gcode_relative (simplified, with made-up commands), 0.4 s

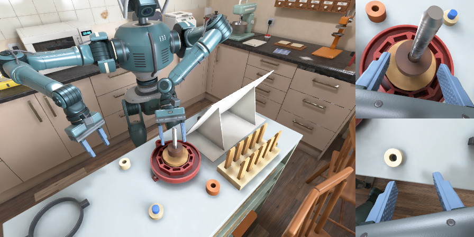R 438 -328 130, 22 16 -96, 57 -82 0, 54. L 515 -68 120, 66 -17 -73, -26 -97 -1, 71. Base. Camera 967 -249 617, -71 32 -63, 42 91 -2

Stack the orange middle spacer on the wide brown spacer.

T1 G91 G1 X-5.1 Y-6.1 Z2.1 A-1.0 B1.4 C0.0 S53.7
T2 G91 G1 X-70.4 Y1.6 Z46.0
